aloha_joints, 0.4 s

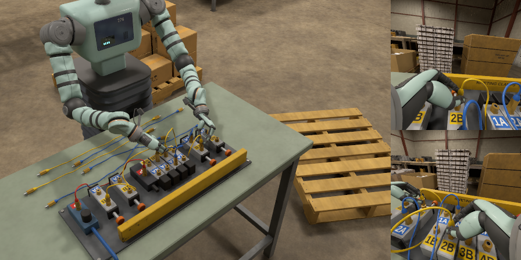R joints 30 14 -4 83 61 -70 47, 579 -129 92, 6 67 -74, 100 -7 1, 3, tips 14 28 104, 13 49 105, 5 38 53. L joints 42 11 -28 67 26 -38 85, 639 6 93, 31 -73 -61, -94 -33 -8, 2, tips 14 -30 104, 14 -51 105, 6 -38 53. Torso joints 351. Base. Camera 1431 -753 1036, -57 52 -63, 66 75 2
[0.729, 0.187, -0.491, 1.167, 0.451, -0.665, 1.481, 0.02, 0.014, -0.030, 0.104, 0.014, -0.051, 0.105, 0.006, -0.038, 0.053, 0.517, 0.242, -0.062, 1.454, 1.061, -1.227, 0.812, 0.03, 0.014, 0.028, 0.104, 0.013, 0.049, 0.105, 0.005, 0.038, 0.053, 0.351, 0.000, 0.000, 0.000]

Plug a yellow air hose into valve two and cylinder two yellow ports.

[0.738, 0.208, -0.512, 1.161, 0.501, -0.648, 1.447, 0.00, 0.014, -0.051, 0.095, 0.017, -0.029, 0.095, 0.006, -0.038, 0.052, 0.529, 0.252, -0.064, 1.434, 1.100, -1.242, 0.789, 0.00, 0.015, 0.051, 0.095, 0.018, 0.027, 0.095, 0.005, 0.038, 0.053, 0.351, 0.000, 0.000, 0.000]
